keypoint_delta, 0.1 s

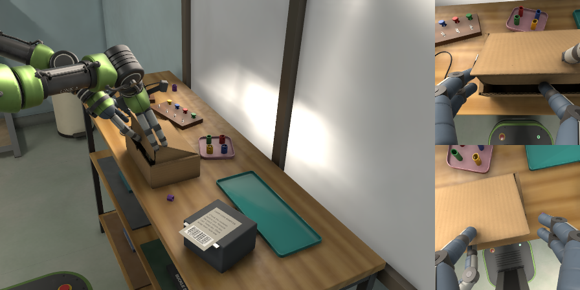R -148 542 956, 33 94 10, 37 -2 -93, 91, tips 0 -55 145, 12 53 147, -12 52 147. L -227 578 1062, 57 74 34, 39 12 -91, 91, tips 0 56 146, 12 -53 147, -12 -53 146. Base. Camera 682, 2 51 86, 100 -3 0

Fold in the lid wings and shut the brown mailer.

R489510506513507477510487487t500503500i500500500m500501500 L496504490495500520496493503t500494500i500504500m500505500 B500500500
